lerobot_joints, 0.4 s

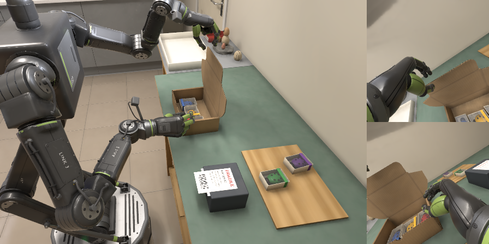R joints 18 39 -63 123 -49 -59 152, 462 -67 951, 68 68 -27, 74 -63 24, 16, tips 15 31 124, 24 62 125, 6 62 126, -10 40 66, -21 39 60. L joints 64 14 -35 105 15 -104 38, 579 97 1148, 32 1 -95, -95 -1 -32, 26, tips 15 -26 125, 24 -67 126, 6 -67 126, -10 -40 66, -22 -39 60. Torso joints 447. Base. Camera 323 -775 1516, 14 76 -64, 98 -18 0
{"right_j1.pos": 18.2, "right_j2.pos": 39.1, "right_j3.pos": -63.0, "right_j4.pos": 122.5, "right_j5.pos": -49.4, "right_j6.pos": -58.6, "right_j7.pos": 152.1, "right_grip.pos": 17, "right_thumb_x.pos": 15.4, "right_thumb_y.pos": 31.2, "right_thumb_z.pos": 124.4, "right_index_x.pos": 23.9, "right_index_y.pos": 62.4, "right_index_z.pos": 124.9, "right_middle_x.pos": 6.0, "right_middle_y.pos": 62.3, "right_middle_z.pos": 125.5, "right_ring_x.pos": -9.8, "right_ring_y.pos": 40.1, "right_ring_z.pos": 66.3, "right_little_x.pos": -21.0, "right_little_y.pos": 39.4, "right_little_z.pos": 59.7, "left_j1.pos": 63.6, "left_j2.pos": 13.6, "left_j3.pos": -35.0, "left_j4.pos": 105.3, "left_j5.pos": 15.3, "left_j6.pos": -104.0, "left_j7.pos": 38.2, "left_grip.pos": 27, "left_thumb_x.pos": 15.0, "left_thumb_y.pos": -26.4, "left_thumb_z.pos": 124.6, "left_index_x.pos": 23.6, "left_index_y.pos": -67.2, "left_index_z.pos": 125.9, "left_middle_x.pos": 6.1, "left_middle_y.pos": -67.4, "left_middle_z.pos": 125.6, "left_ring_x.pos": -10.1, "left_ring_y.pos": -40.1, "left_ring_z.pos": 66.3, "left_little_x.pos": -21.6, "left_little_y.pos": -38.9, "left_little_z.pos": 59.8, "t1.pos": 447.2, "forward.pos": 0.0, "left.pos": 0.0, "turn_left.pos": 0.0}

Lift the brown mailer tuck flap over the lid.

{"right_j1.pos": 18.1, "right_j2.pos": 39.0, "right_j3.pos": -63.1, "right_j4.pos": 122.6, "right_j5.pos": -49.5, "right_j6.pos": -58.7, "right_j7.pos": 152.0, "right_grip.pos": 17, "right_thumb_x.pos": 15.2, "right_thumb_y.pos": 30.8, "right_thumb_z.pos": 124.6, "right_index_x.pos": 24.0, "right_index_y.pos": 62.5, "right_index_z.pos": 124.9, "right_middle_x.pos": 6.1, "right_middle_y.pos": 62.3, "right_middle_z.pos": 125.6, "right_ring_x.pos": -9.8, "right_ring_y.pos": 40.4, "right_ring_z.pos": 66.3, "right_little_x.pos": -21.0, "right_little_y.pos": 39.4, "right_little_z.pos": 60.4, "left_j1.pos": 63.2, "left_j2.pos": 13.9, "left_j3.pos": -34.8, "left_j4.pos": 105.7, "left_j5.pos": 15.3, "left_j6.pos": -103.9, "left_j7.pos": 38.1, "left_grip.pos": 27, "left_thumb_x.pos": 15.0, "left_thumb_y.pos": -26.1, "left_thumb_z.pos": 124.7, "left_index_x.pos": 23.6, "left_index_y.pos": -67.1, "left_index_z.pos": 125.9, "left_middle_x.pos": 6.1, "left_middle_y.pos": -67.5, "left_middle_z.pos": 125.7, "left_ring_x.pos": -10.1, "left_ring_y.pos": -40.1, "left_ring_z.pos": 66.9, "left_little_x.pos": -21.3, "left_little_y.pos": -38.6, "left_little_z.pos": 60.2, "t1.pos": 447.3, "forward.pos": 0.0, "left.pos": 0.0, "turn_left.pos": 0.0}
